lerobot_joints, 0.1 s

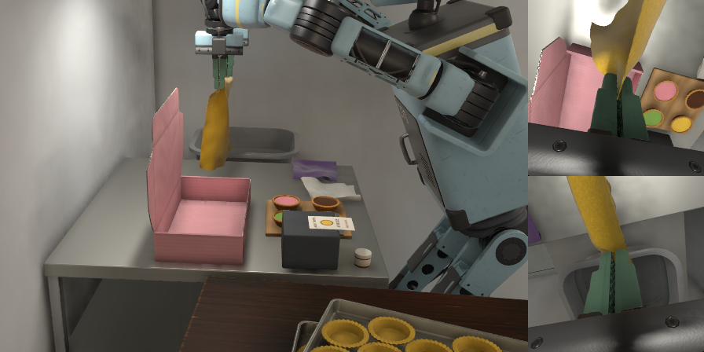R joints 148 29 -120 76 126 -84 -52, 574 -203 271, 0 9 -100, 100 -1 0, 2. L joints 138 3 -103 55 117 -94 -37, 578 19 284, 0 -2 -100, -100 -5 0, 2. Torso joints 433. Base. Camera 460 1450 580, 0 -94 -35, -100 -1 3
{"right_j1.pos": 148.3, "right_j2.pos": 28.8, "right_j3.pos": -120.2, "right_j4.pos": 75.5, "right_j5.pos": 125.6, "right_j6.pos": -84.2, "right_j7.pos": -51.6, "right_grip.pos": 2, "left_j1.pos": 138.3, "left_j2.pos": 3.0, "left_j3.pos": -102.6, "left_j4.pos": 54.5, "left_j5.pos": 117.2, "left_j6.pos": -94.5, "left_j7.pos": -36.9, "left_grip.pos": 2, "t1.pos": 432.6, "forward.pos": 0.0, "left.pos": 0.0, "turn_left.pos": 0.0}

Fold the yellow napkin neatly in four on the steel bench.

{"right_j1.pos": 148.0, "right_j2.pos": 28.9, "right_j3.pos": -120.2, "right_j4.pos": 75.7, "right_j5.pos": 125.3, "right_j6.pos": -84.0, "right_j7.pos": -51.6, "right_grip.pos": 4, "left_j1.pos": 138.4, "left_j2.pos": -0.7, "left_j3.pos": -104.4, "left_j4.pos": 50.6, "left_j5.pos": 115.9, "left_j6.pos": -98.0, "left_j7.pos": -35.9, "left_grip.pos": 0, "t1.pos": 432.6, "forward.pos": 0.0, "left.pos": 0.0, "turn_left.pos": 0.0}
